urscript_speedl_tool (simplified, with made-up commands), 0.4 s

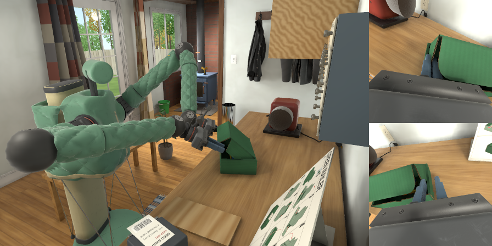R 134 438 895, 89 45 -9, -13 4 -99, 22. L 200 468 1125, 93 35 -11, -11 -2 -99, 2. Base. Camera 570, -1 34 94, 100 4 0

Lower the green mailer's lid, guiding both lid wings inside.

right: speedl(in_tool([0.130, -0.004, 0.011, 0.16, -0.92, 0.09]), a=5)
right: rq_move(240)
left: speedl(in_tool([0.000, -0.001, 0.000, 0.00, 0.00, 0.00]), a=5)
left: rq_move(255)
set_base([0.000, 0.000, 0.002])
